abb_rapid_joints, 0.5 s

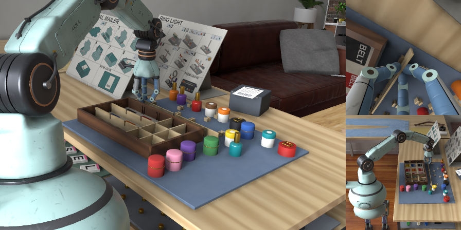R joints 59 55 59 10 60 24, 310 -568 38, 0 -1 -100, 5 -100 1, 3, tips 0 -13 147, 5 4 147, -8 4 146. Torso joints 188. Base. Camera -789 271 518, 70 -62 -36, -64 -76 6
MoveAbsJ [59.1,54.6,59.3,10.4,60.3,23.6], vmax, fine, tool0;
g_MoveTo 2.8;
Set_thumb [0.0,-12.8,146.5];
Set_index [4.9,3.7,146.9];
Set_middle [-8.2,4.3,146.4];
Set_torso [188.4];
Set_base [0.0,0.0,0.0];

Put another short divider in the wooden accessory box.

MoveAbsJ [59.5,52.6,59.1,10.2,62.6,23.7], vmax, fine, tool0;
g_MoveTo 21.6;
Set_thumb [0.0,11.2,132.5];
Set_index [-20.1,-11.3,122.9];
Set_middle [19.8,-11.7,123.4];
Set_base [0.0,-0.2,0.0];
